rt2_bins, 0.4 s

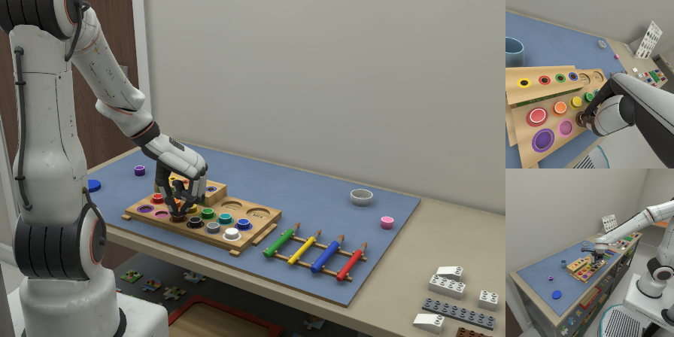R 485 48 61, -5 7 -100, 52 -85 -8, 0, tips 22 52 176, 23 77 177, 9 62 104, -14 57 93, -30 56 83. Base. Camera -509 -580 677, 84 37 -41, 41 -91 1

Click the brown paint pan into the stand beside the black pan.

0 127 128 121 130 128 128 255 128 128 129 129 128 128 128 128 125 128 128 124 129 128 125 128 128 128
